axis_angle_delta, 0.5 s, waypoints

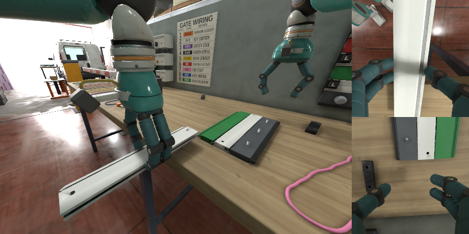R 614 -343 964, 0 0 -100, 73 69 0, 59, tips 0 -39 145, 12 38 147, -12 38 147. L 394 57 896, 0 -1 -100, 73 68 0, 42, tips 0 30 145, 12 -30 146, -12 -30 146. Base. Head 0 24. Camera 200 0 1054, 91 0 -41, 0 -100 0

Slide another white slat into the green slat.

right position: 0.0 0.0 0.0; rotation: 0.69 0.69 0.20 0.7; gripper: 6.0; thumb: 0.0 0.0 0.0; index: 0.0 0.0 0.0; middle: 0.0 0.0 0.0
left position: 1.3 0.2 -1.3; rotation: 0.83 0.52 0.20 2.5; gripper: 2.8; thumb: 0.0 -2.6 -0.8; index: 0.0 2.1 -0.6; middle: 0.0 2.1 -0.6
base: 0.0 0.0 0.0
head: -0.2 0.0
